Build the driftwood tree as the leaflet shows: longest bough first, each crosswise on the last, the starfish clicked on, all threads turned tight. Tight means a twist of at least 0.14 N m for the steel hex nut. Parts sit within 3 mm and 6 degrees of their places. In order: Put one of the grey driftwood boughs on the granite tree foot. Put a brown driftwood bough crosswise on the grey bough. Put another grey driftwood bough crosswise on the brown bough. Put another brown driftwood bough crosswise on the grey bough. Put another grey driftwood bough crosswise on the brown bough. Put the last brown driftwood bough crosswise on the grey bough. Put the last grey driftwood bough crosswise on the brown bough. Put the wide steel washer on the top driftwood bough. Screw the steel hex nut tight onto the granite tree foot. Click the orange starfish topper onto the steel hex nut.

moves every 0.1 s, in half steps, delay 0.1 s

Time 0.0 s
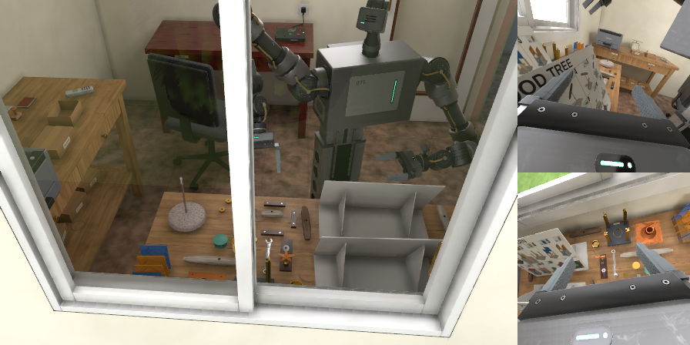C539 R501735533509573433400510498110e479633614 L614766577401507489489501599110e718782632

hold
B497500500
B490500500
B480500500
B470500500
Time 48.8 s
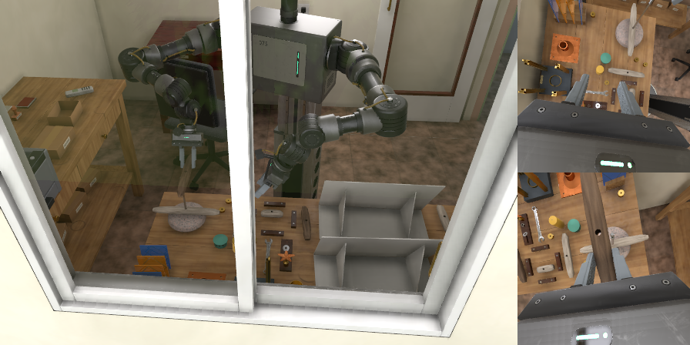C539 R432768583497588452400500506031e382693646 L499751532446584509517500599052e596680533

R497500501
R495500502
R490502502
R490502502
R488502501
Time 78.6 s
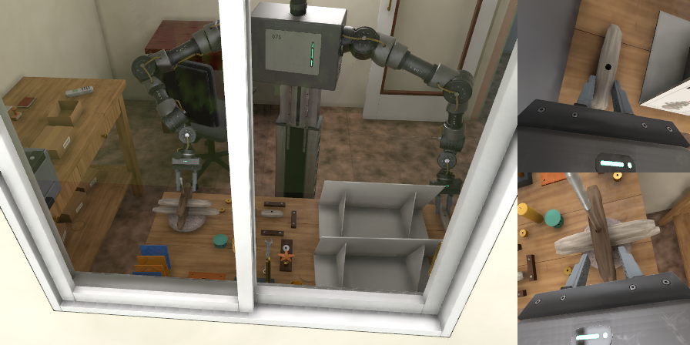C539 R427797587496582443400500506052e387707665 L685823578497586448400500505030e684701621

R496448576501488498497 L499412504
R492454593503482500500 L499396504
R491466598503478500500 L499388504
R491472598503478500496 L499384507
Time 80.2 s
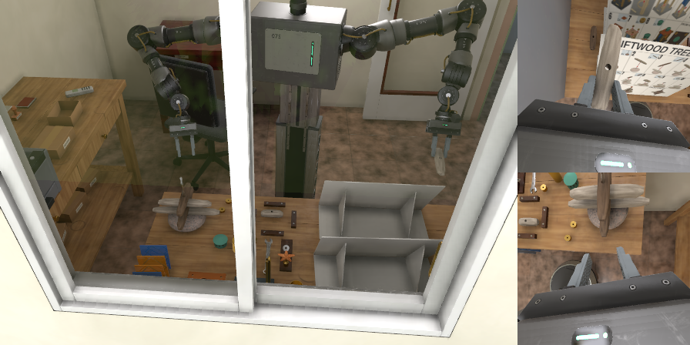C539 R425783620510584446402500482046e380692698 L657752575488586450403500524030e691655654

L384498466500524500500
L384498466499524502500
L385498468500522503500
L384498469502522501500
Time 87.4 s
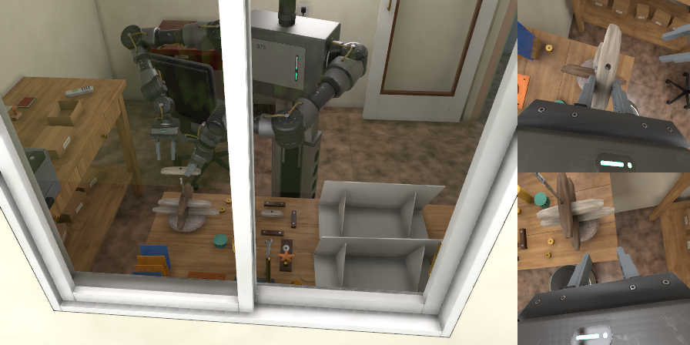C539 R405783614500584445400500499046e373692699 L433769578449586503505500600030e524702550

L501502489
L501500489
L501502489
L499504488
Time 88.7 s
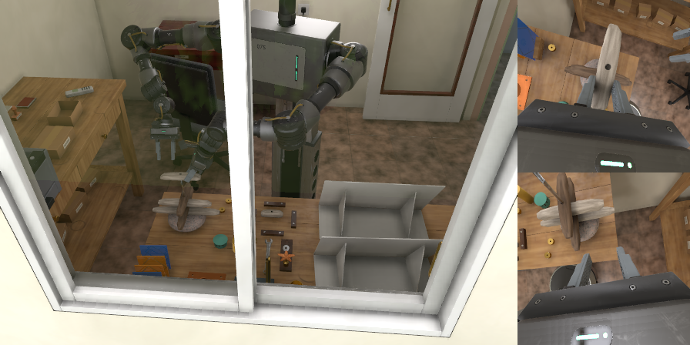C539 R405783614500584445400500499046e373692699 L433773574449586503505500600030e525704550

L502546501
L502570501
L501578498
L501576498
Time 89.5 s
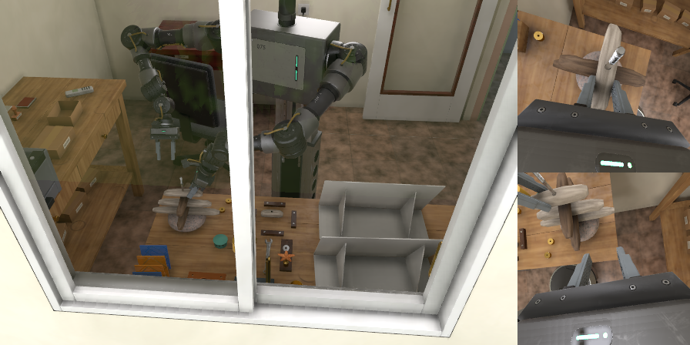C539 R405783614500584445400500499046e373692699 L433794574449586503505500600030e525716555

hold
hold
hold
L502498501500498500522
hold
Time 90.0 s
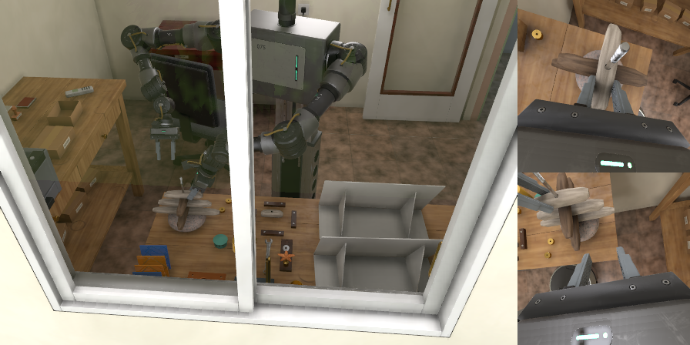C539 R405783614500584445400500499046e373692699 L433795574449586503505499600030e525717555

hold
hold
L513486498
L534458491
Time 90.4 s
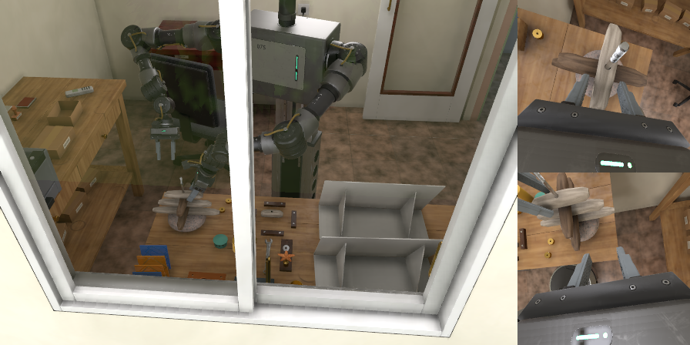C539 R405783614500584445400500499046e373692699 L433795574449586503504499600052e526717555

L563436480500494500500
L594430465500484500500
L615434451500478500500
L623440441500474500500
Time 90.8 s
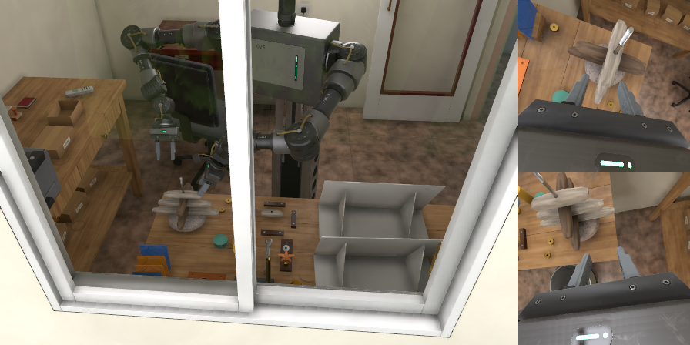C539 R405783614501584445400500499046e373692699 L450782568448586498495500600052e540711542

L624446440498472499500
L624448440498472499500
L627452442501472498500
L629454443501470498500
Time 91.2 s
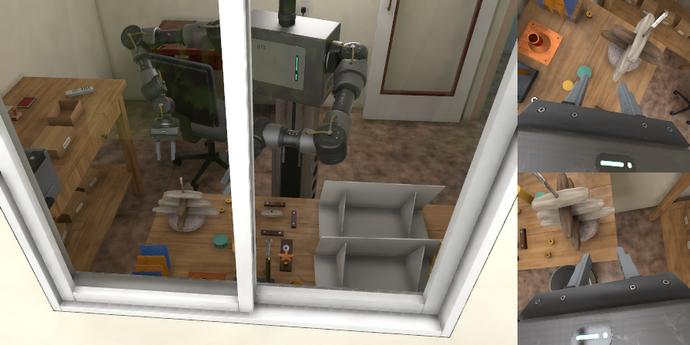C539 R405783614501584445400500499046e373692699 L474771556450585488477500597052e561704532

L633456443501468498500
L632460444501470498500
L636464446502470496500
L637468449503472495500
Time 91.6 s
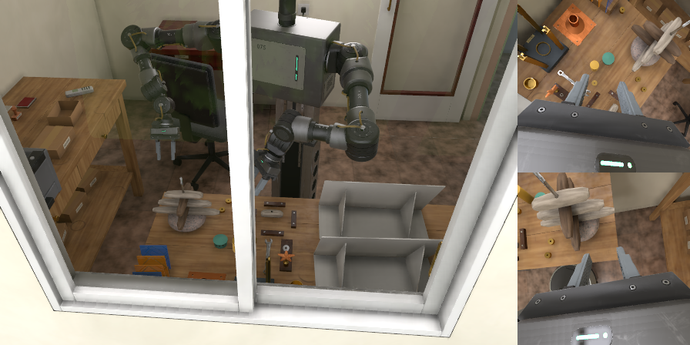C539 R405783614501584445400500499046e373692699 L500763545454586478457500590052e584697528

L638472452504472493500e620444501
L639476453506472494500e627438514
L640478455506474494500e633448527
L642480456505474496500e644464541
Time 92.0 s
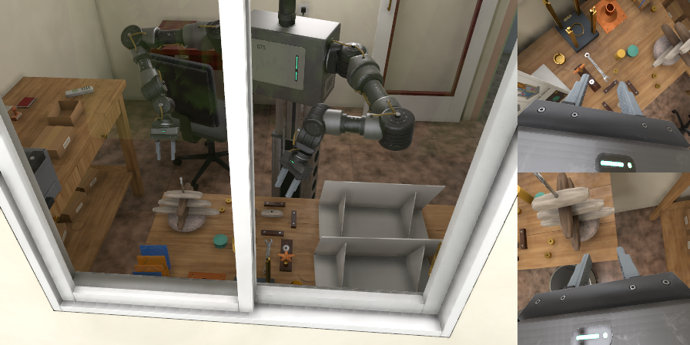C539 R405783614501584445400500499046e373692699 L527758536461588473441499581052e609686530

L644480457505474496500
L643484459505474496500
L642484461504474493500
L642486465504474493500
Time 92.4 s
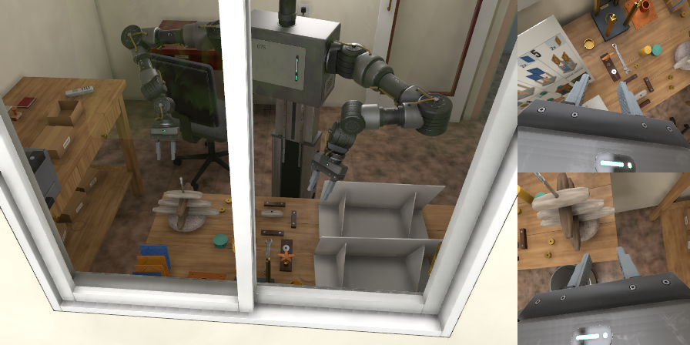C539 R405783614500584445400500499046e373692699 L555754527469590469428499569052e636682543

L642486468506474494497
L646488470505472496497
L646492474505472496497
L648494478506472494500
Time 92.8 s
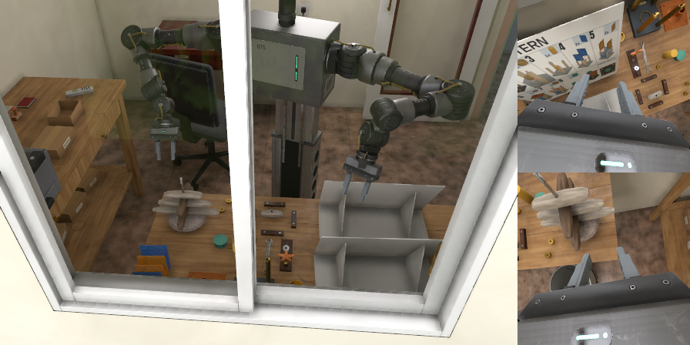C539 R405783614501584445400500499046e373692699 L584752521478592467416499555049e656680561

L646496483508476493500
L645496488513476493500
L648498491515478492500
L645500497517478493500
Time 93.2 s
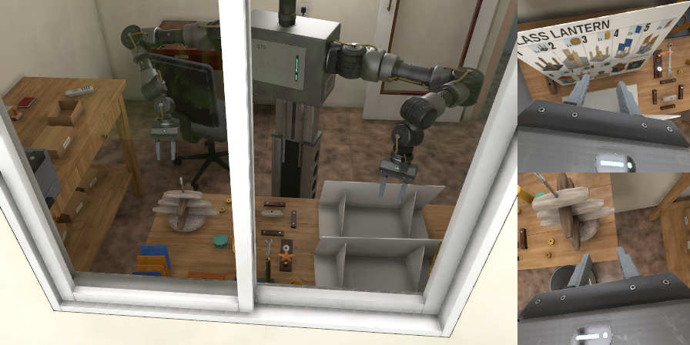C539 R405783615501584445400500499046e373692699 L613751518487595472409499540049e667679577

L648502500517480493500
L645504506516480495500e518502539
L648506508517480493500e512498529
L643508509517480493500e506488519
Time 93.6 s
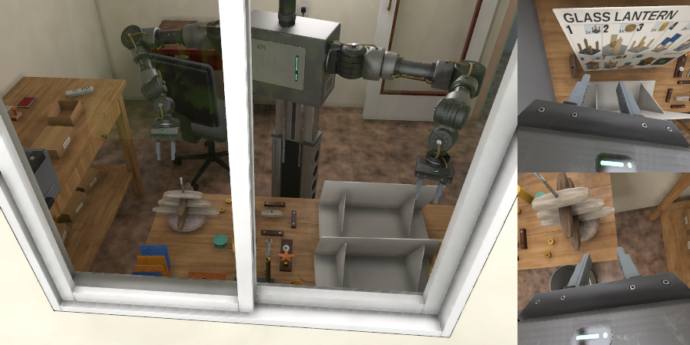C539 R405783614500584445400500499046e373692699 L638752519492598481404498529049e670678585

L637524511517478493500e499478502
L626552511517478493500e493488487
L600584509515482494500
L567614507512488495500
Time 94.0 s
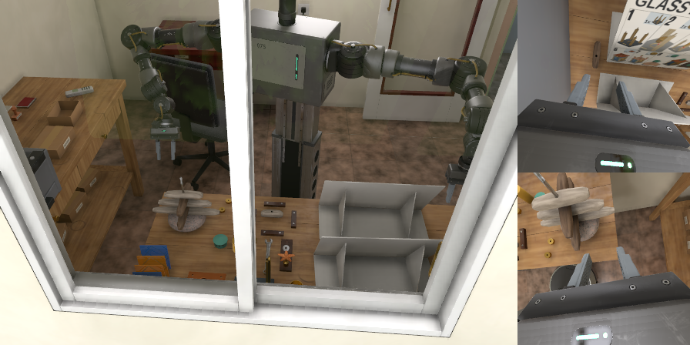C539 R405783615500584445400500499046e373692699 L667761521498600493401499513049e670676584

L531632506506494497500
L508642507505496496500
L494638506504498497500
L489632503503498499500
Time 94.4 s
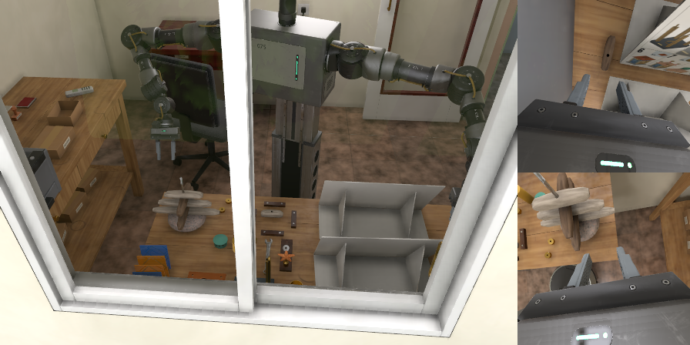C539 R405783614500584445400500499046e373692699 L671784522499600497400500510049e667680578

L490620501
L493612501
L496600500
L497586501
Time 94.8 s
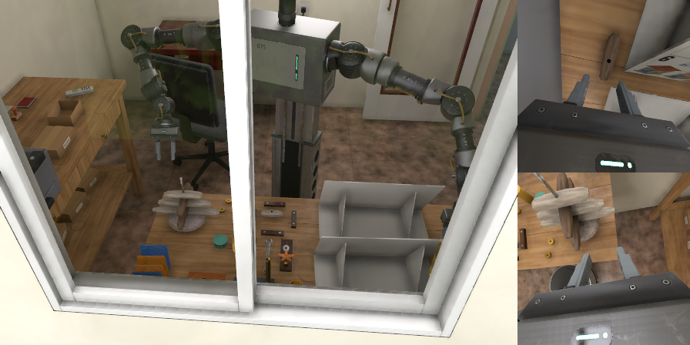C539 R405783614500584445400500499046e373692699 L670809523499600498400500509049e659694567

L497564501
L497532501
hold
hold
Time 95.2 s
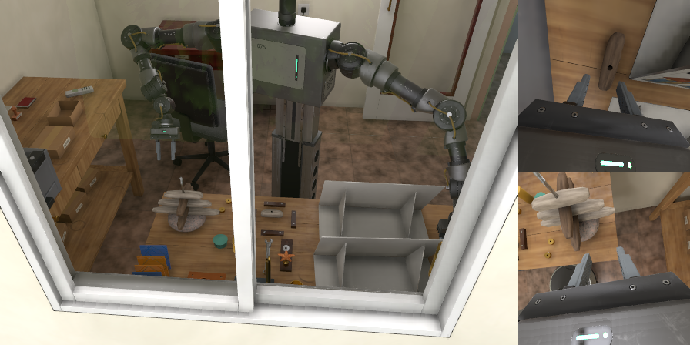C539 R405783614500584445400500499046e373692699 L670817522500600498400500509049e655701564

hold
hold
L494516499501498498497
L489532499501498498495
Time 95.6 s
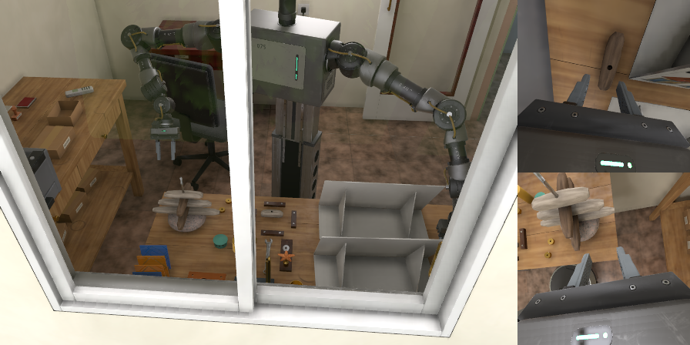C539 R405783614500584445400500499046e373692699 L670817523500600498400500509049e655701564

L488544498500498500500
L492542498
L496540500
L498532499
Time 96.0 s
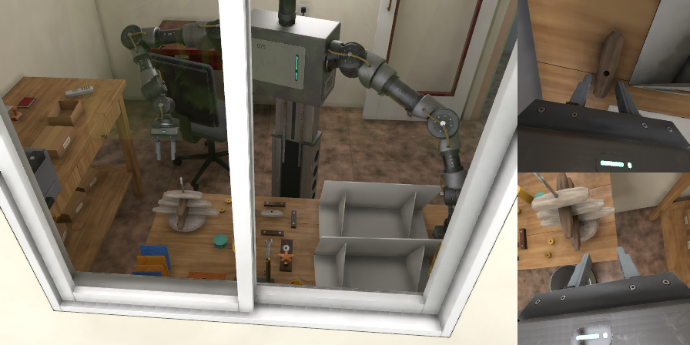C539 R405783614500584445400500499046e373692699 L668825522500600498400500508044e652707563

L502520501
L500508500
hold
L497500501500500500460
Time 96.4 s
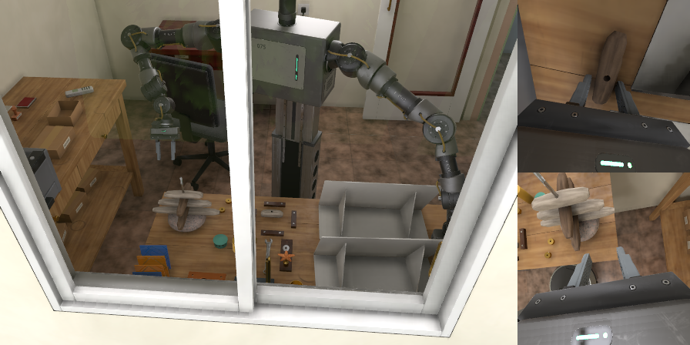C539 R405783614500584445400500499046e373692699 L668829522500600498400500508044e649711562

L500500500500500500460
L500500500500500500460
L500500500500500500464
hold
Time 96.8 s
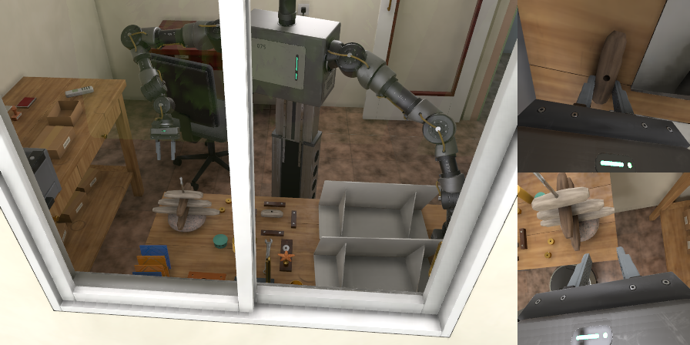C539 R405783614500584445400500499046e373692699 L668829522500600498400500508031e649711562

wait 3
L500476500
L500452500
L503432499
L501428503
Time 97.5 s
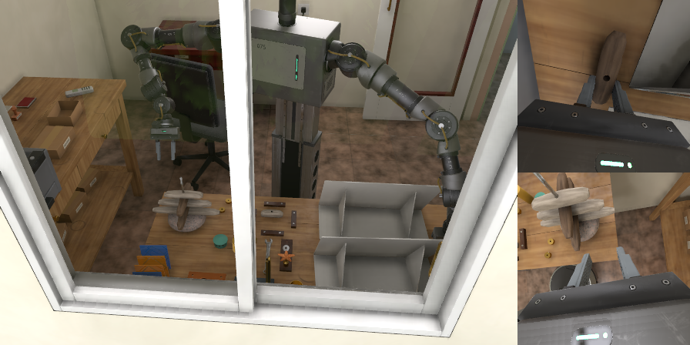C539 R405783614500584445400500499046e373692699 L668825522500600498400500508031e652707563

L502412501
L503398499499500502500
L504386497497500501500
L505384498
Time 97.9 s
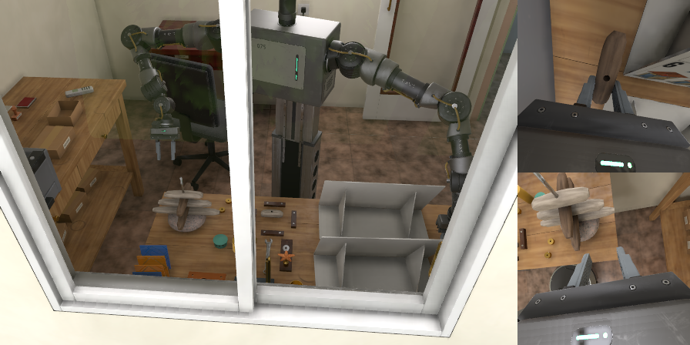C539 R405783614500584445400500499046e373692699 L668805522500600497400500508031e662690570

L505382498497500501500
L504382497
L503382499
L496384498499500502500
